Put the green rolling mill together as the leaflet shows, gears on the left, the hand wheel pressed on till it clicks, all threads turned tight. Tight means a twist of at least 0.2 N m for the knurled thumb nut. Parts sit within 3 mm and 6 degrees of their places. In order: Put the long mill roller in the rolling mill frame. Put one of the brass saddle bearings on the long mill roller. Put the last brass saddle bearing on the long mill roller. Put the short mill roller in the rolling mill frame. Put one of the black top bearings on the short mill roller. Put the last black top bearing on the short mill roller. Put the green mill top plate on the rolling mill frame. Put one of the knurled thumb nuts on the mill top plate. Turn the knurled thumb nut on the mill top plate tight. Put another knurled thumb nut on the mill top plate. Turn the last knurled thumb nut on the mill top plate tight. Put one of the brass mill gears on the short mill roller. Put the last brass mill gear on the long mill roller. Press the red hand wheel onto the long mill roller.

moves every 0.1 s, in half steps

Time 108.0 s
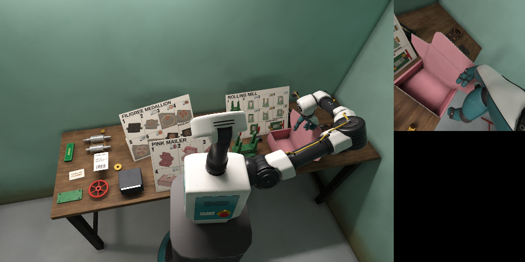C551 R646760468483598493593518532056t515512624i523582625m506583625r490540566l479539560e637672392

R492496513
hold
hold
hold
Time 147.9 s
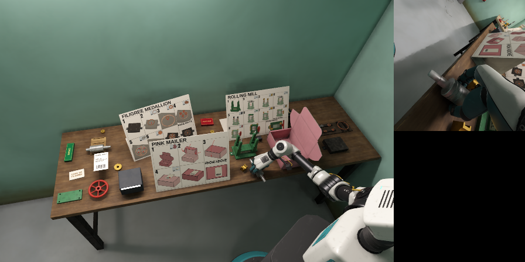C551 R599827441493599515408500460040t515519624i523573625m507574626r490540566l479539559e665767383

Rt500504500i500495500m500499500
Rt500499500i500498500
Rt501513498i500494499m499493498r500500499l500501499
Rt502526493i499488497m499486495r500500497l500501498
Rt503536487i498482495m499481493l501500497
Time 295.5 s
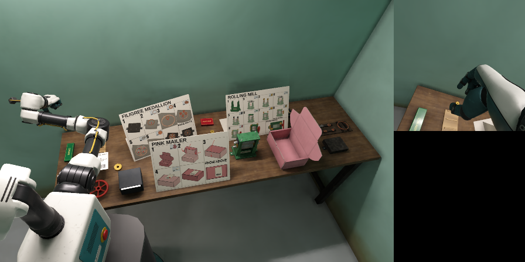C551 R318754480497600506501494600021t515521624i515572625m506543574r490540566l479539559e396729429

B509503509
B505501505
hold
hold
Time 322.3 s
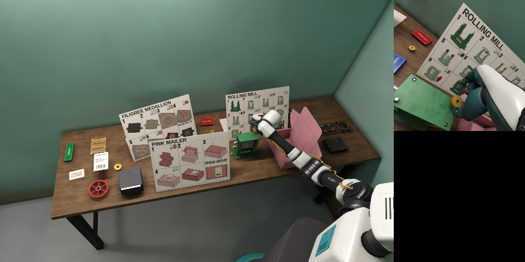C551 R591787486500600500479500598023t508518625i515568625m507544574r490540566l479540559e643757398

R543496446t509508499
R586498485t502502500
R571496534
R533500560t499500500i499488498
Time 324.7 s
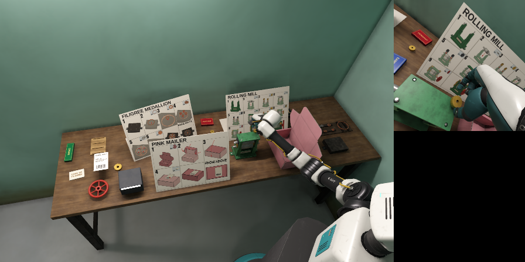C551 R591788486499600500479500598023t508518625i515568625m507544574r490540566l479540559e643758398

R545496448t510508500i500500501
R587498482t502502500
R573496533
R532500558i499488498
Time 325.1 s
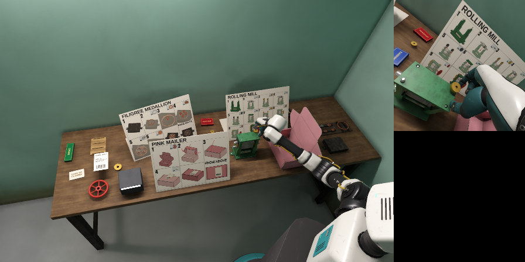C551 R600788482500600501478499598018t516525624i515573626m507544574r490540566l479540559e659756398

R455494545i500495499
R410496510i500499500
R427496474
R466494458
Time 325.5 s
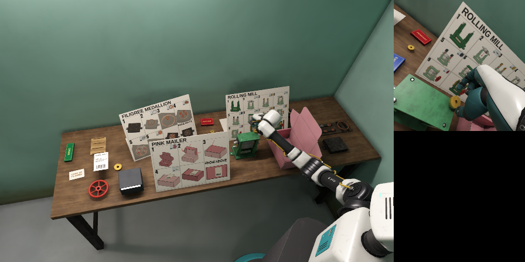C551 R593788487501600500479500598023t500518623i515568626m507544574r490540566l479540559e643757399

R506494467t518508501
R534498489
R531498503t501501500
R516496502t498500500
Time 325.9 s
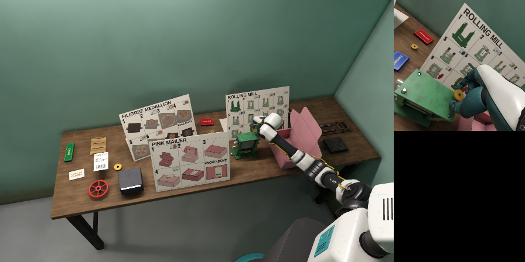C551 R595788484500600501479499598015t517526624i515568626m507544574r490540566l479540559e650758398

Rt498499500
hold
hold
hold
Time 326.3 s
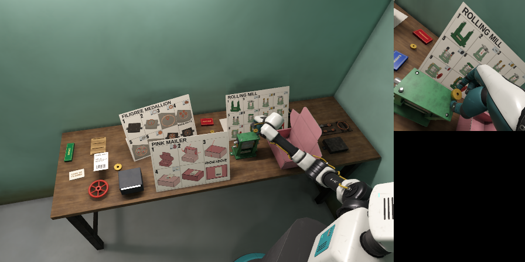C551 R595788484500600500479500598016t515525624i515568626m507544574r490540566l479540559e650758398

hold
R499500498
R497500499
hold
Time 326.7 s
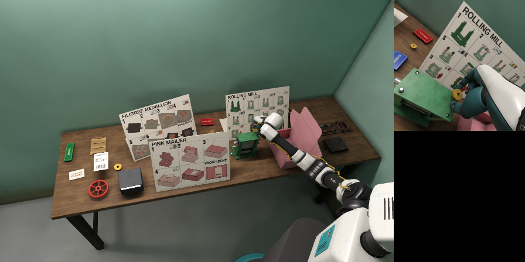C551 R595788484500600500479500598016t515525624i515568626m507544574r490540566l479540559e650758398

hold
hold
R501494497t500505500i500494500
hold
Rt499505500i500493500
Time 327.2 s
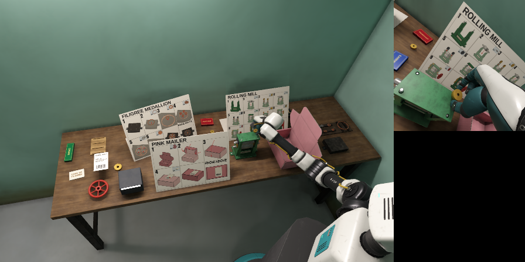C551 R595788484500600500479500598012t515527625i515565626m507544574r490540566l479540559e650758398

Rt500501500i500496499
Rt501517495i503481494m500500498r500500499l500500499
R499496496500502500500t504533486i507467484m500500497r500500497l500500497
R499496496500516500500t505543478i509458476
R499494496500530500500m500500497r500500497
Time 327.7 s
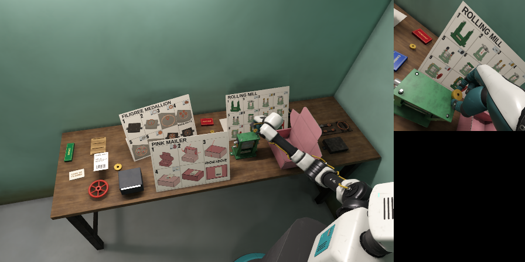C551 R595788484500600500482500598009t515530624i515563626m507544572r490540563l479540557e649758398

R499494496500540500500i509458475m500500497r500500497l501501498
R501494497500544500500t507541478m500500497l501501498
R502494496500544500500t510541479m500500497r500500497l501501498
R502494496499544498500m500500497r500501497l500500498
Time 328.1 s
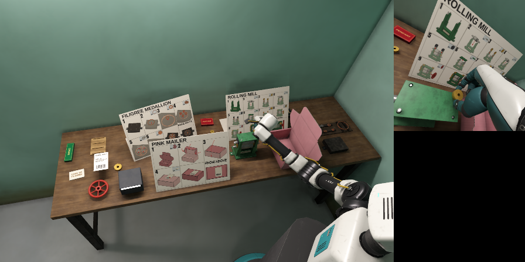C551 R594788484499600500510500600008t509531624i516563626m507544568r490540561l479541555e640759396

R502494496499544498500
R504494495499542498500t514541479i508458476m500500497r500501497l500500498
R504494495502528499500
Rt516541478m500500497r500501498l500501498
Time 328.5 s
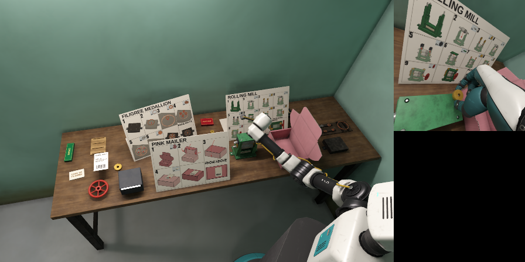C551 R594788484499600500534500594007t508531623i517563626m507544565r490541557l479541552e632759396

hold
hold
R504494495499510498500t517541478m500501499r499501499
R504494495499518498500
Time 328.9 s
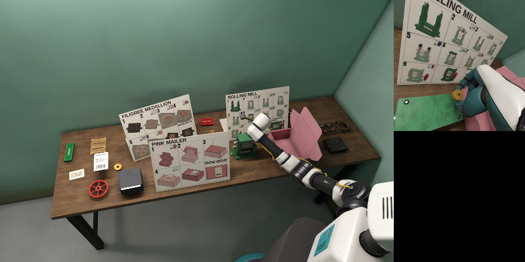C551 R595788484500600501536500593008t509531623i517563626m507544563r490542556l478541551e631759396

R504494495500522500500
R504494495500522500500t517541478r500501500
hold
R502494496499508498500
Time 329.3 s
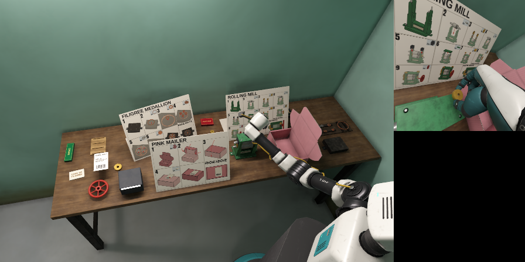C551 R595788484500600501548500588008t510531624i517563626m507545563r490543556l478542551e628757396

Rt518542477i508459476
hold
hold
Rt510523492i503477491
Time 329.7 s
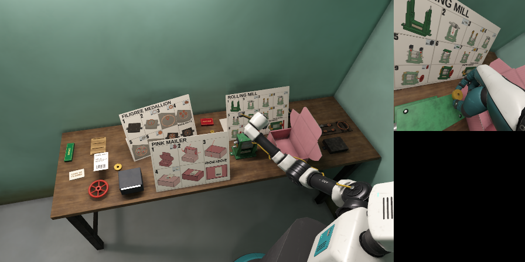C551 R595788484500600500549500587008t511531624i517563626m507545563r490543556l478542551e627757396

R502492496t499500500i500499500
Rt499498500i500502500
Rt500496500i499504500
Rt502490499i499509499m500499503r500499502l500499501
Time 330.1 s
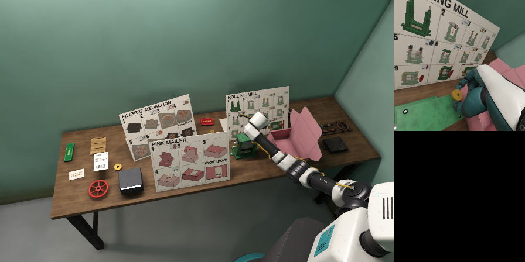C551 R595787484500600500549500587013t510528624i517567626m507545563r490543556l478542551e627757396

R502492496t504488500i499512499m500499507r500500504l500499504
R503468498t503492500i498508499m500499508r500499504l500499503
R507444500500498500500t503498501i499502500m500499507r500497504l501499505
R536442510498490501500m499500505r500498504
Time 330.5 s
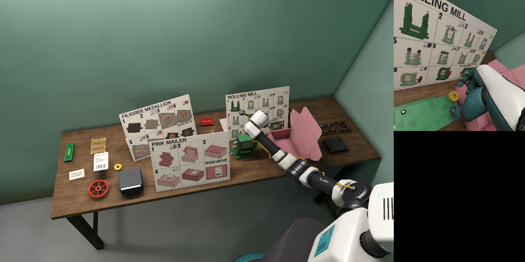C551 R595783484500600500549500587027t514518624i515576625m507543571r490541560l478540555e627756397

R567464520496480498500r500499505l500500503
R594494528495474496500l500500502
R599514529497470495500m500500501r500500502
R599522529498470497500r500500501
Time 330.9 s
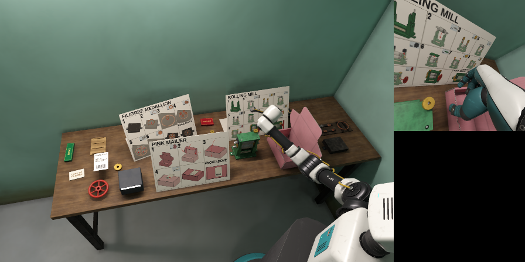C551 R611780489503600498535501594025t515519625i515575625m506544573r490540565l478540558e644754402

R598518528498470497500r500500501l501500501
R596518527498472497500
R593518524497472495500
R579516521498476497500l500499501
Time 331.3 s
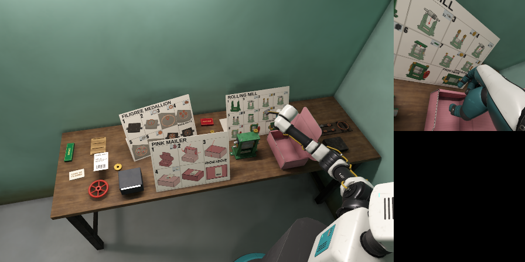C551 R629785495506600497516502599025t515519625i515575625m506543574r490540566l479540559e666746404

R567510517498480497500
R540506509
hold
hold
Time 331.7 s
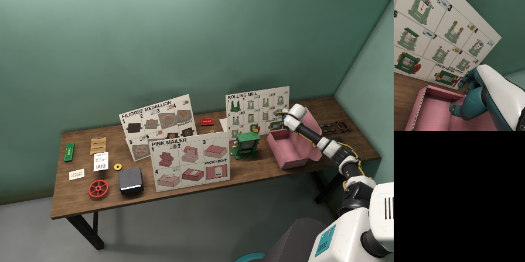C551 R638787498508600496507504600025t515519625i515575625m506543574r490540566l478539560e675740405

hold
hold
B500499503
B500497510
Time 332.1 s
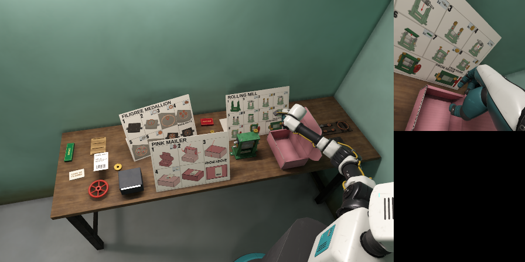C551 R638787498508600496507503600025t515519625i515575625m506543574r490540566l478539560e674740405

B500495521
B500492534
B500489545
B500486554
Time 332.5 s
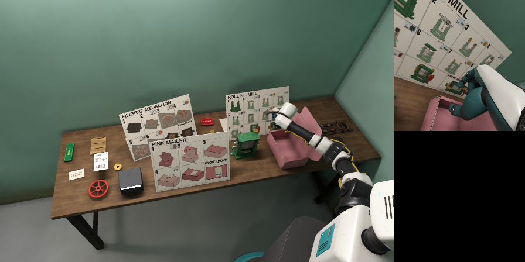C551 R622787501508600497498503600025t515519625i515575625m506543574r490540566l478539560e666740412

B500484563
B500482569
B500481576
B500480579
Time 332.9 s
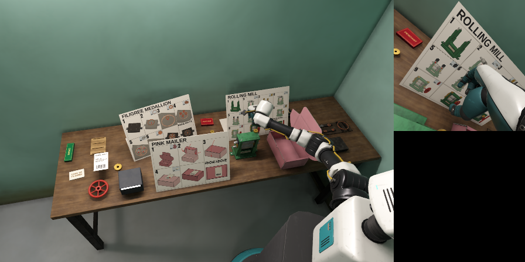C551 R586787503508600498479503598025t515519625i515575625m506543574r490540566l478539560e647740424

B501479582
B501479580
B500480579
B500481575
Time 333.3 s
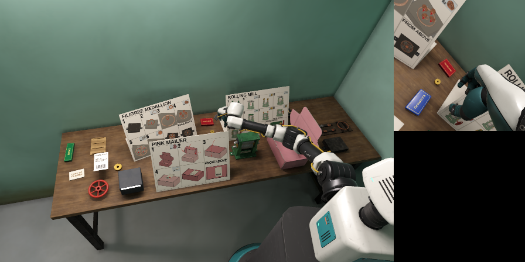C551 R543787497509600500457503590025t515519625i515575625m506543574r490540566l478539560e621740434

B500482571
B500484563
B500487554
B500489544
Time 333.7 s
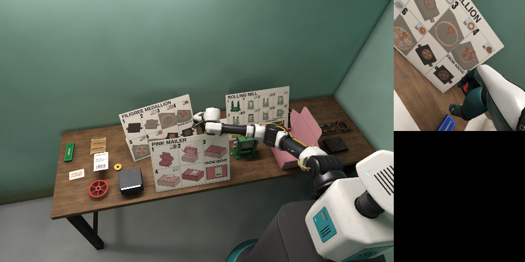C551 R511787484509600502440503580025t515519625i515575625m506543574r490540566l478539560e599740437

R502494496 B500491535
B500494522
B500498511
hold
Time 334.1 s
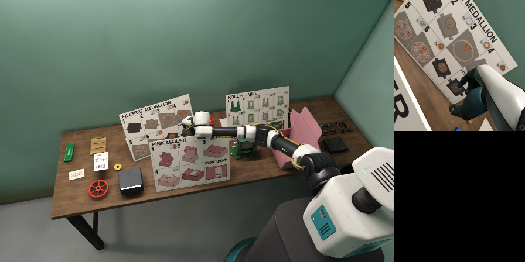C551 R498787477508600503435503576025t515519625i515575625m506543574r490540566l478539560e590740437

hold
hold
hold
hold
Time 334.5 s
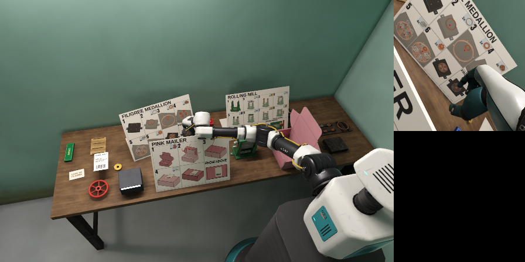C551 R499787477508600503435503576025t515519625i515575625m506543574r490540566l478539560e591740437

hold
hold
hold
R522510521499500498500
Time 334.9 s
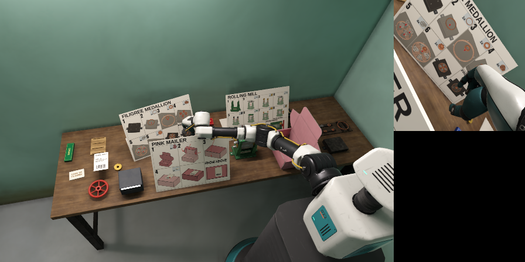C551 R499787477508600503435503576025t515519625i515575625m506543574r490540566l478539560e591740437

R541526547497498495500
R561536572494498494500
R569538581491496497500
R574540585491496501500
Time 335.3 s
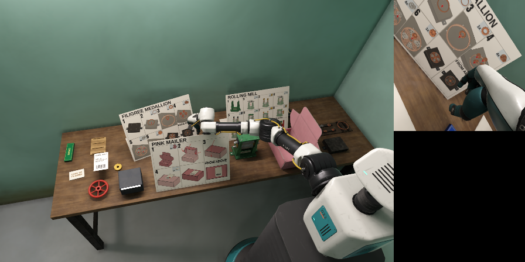C551 R508794489511599499434508574025t515519625i515575625m506543574r490540566l478539560e596734442

R575544579493498504500
R575550572497500509500
R575556565500500510500
R577558554504500509500
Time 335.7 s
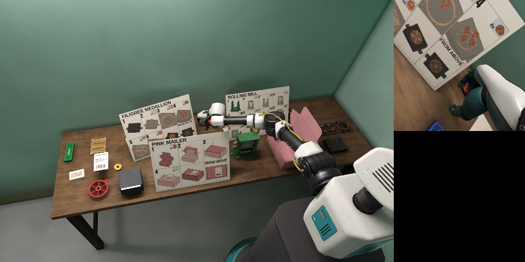C551 R520803502508600496432508573025t515519625i515575625m506543574r490540566l478539560e601729445

R575554543507502510500
R568538529508502509500
R557524520506502508500
R534508508
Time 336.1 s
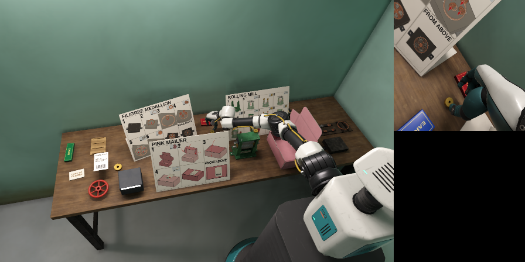C551 R534813512501600499433501574025t515519625i515575625m506543574r490540566l478539560e607729446

R514500500501500502500
hold
hold
hold
